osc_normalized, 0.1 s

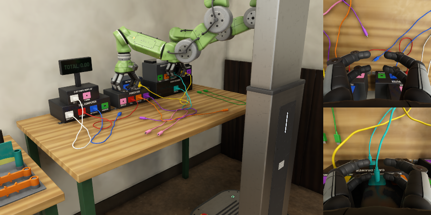R 568 -76 120, 0 0 -100, -1 100 0, 26, tips 18 -21 130, 18 21 130, -18 21 130, -18 -21 131. L 426 385 144, 0 0 -100, -1 100 0, 27, tips 18 21 131, 18 -21 131, -18 -21 131, -18 21 131. Base. Camera -666 1097 477, 72 -62 -31, -65 -76 -2

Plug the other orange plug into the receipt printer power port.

[-0.002, 0.001, 0.002, 0.000, 0.000, 0.000, 0.61, 0.000, 0.000, 0.000, 0.000, 0.000, 0.000, 0.000, 0.000, 0.000, 0.000, 0.000, 0.000, -0.003, 0.001, 0.001, 0.000, 0.000, 0.000, 0.58, 0.000, 0.000, 0.000, 0.000, 0.000, 0.000, 0.000, 0.000, 0.000, 0.000, 0.000, 0.000, 0.000, 0.000, 0.000]
